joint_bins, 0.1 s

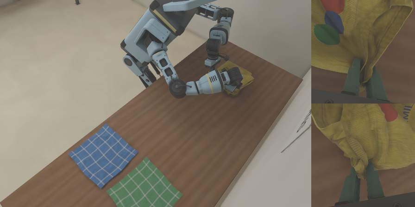R joints 96 41 -47 87 84 -87 -125, 615 -217 869, 16 46 -87, 27 83 49, 12. L joints 127 -8 -92 86 -100 81 77, 460 -165 867, 24 -14 -96, -32 -95 6, 11. Torso joints 319. Base. Camera 529 -1281 1903, -23 57 -79, 91 42 4

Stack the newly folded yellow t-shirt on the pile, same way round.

130 129 128 128 128 124 129 26 127 128 130 128 128 126 127 25 128 128 128 128
